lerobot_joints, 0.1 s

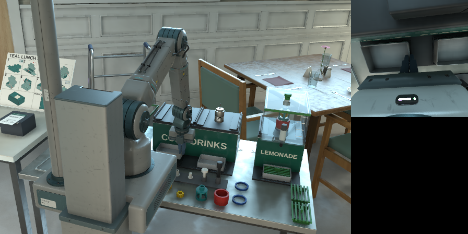R joints 4 60 -1 104 19 6 -25, 579 -31 760, 18 1 -98, 4 -100 -1, 2. Torso joints 598. Base. Camera -857 -427 1620, 87 26 -42, 30 -95 3
{"j1.pos": 3.7, "j2.pos": 60.1, "j3.pos": -0.6, "j4.pos": 103.9, "j5.pos": 18.7, "j6.pos": 6.3, "j7.pos": -24.8, "grip.pos": 2, "t1.pos": 598.5, "forward.pos": 0.0, "left.pos": 0.0, "turn_left.pos": 0.0}

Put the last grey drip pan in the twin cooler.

{"j1.pos": 4.7, "j2.pos": 62.0, "j3.pos": 0.5, "j4.pos": 103.5, "j5.pos": 18.3, "j6.pos": 4.5, "j7.pos": -25.3, "grip.pos": 0, "t1.pos": 598.5, "forward.pos": 0.0, "left.pos": 0.0, "turn_left.pos": 0.0}
